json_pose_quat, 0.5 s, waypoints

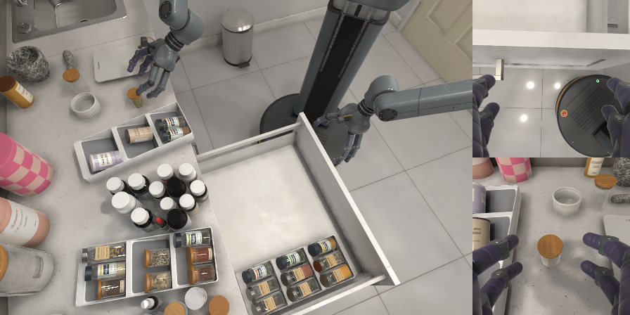R 562 -603 1006, 59 -52 -62, -66 -76 0, 88, tips 22 -54 176, 22 54 176, -22 53 176, -22 -53 176. L 399 98 844, 24 -24 -94, -70 -71 0, 151, tips 22 88 176, 22 -88 176, -22 -88 176, -22 88 176. Camera 1009 -23 1755, -39 -18 -90, -42 91 0
{"right": {"position": [0.562, -0.603, 1.006], "rotation": [0.155, 0.843, -0.314, 0.409], "gripper": 0.088, "thumb": [0.022, -0.054, 0.176], "index": [0.022, 0.054, 0.176], "middle": [-0.022, 0.053, 0.176], "ring": [-0.022, -0.053, 0.176]}, "left": {"position": [0.399, 0.098, 0.844], "rotation": [0.068, 0.911, -0.375, 0.159], "gripper": 0.151, "thumb": [0.022, 0.088, 0.176], "index": [0.022, -0.088, 0.176], "middle": [-0.022, -0.088, 0.176], "ring": [-0.022, 0.088, 0.176]}}

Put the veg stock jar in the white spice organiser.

{"right": {"position": [0.570, -0.609, 0.997], "rotation": [0.154, 0.842, -0.315, 0.410], "gripper": 0.066, "thumb": [0.022, -0.042, 0.176], "index": [0.022, 0.042, 0.176], "middle": [-0.022, 0.041, 0.176], "ring": [-0.022, -0.041, 0.176]}, "left": {"position": [0.399, 0.099, 0.844]}}
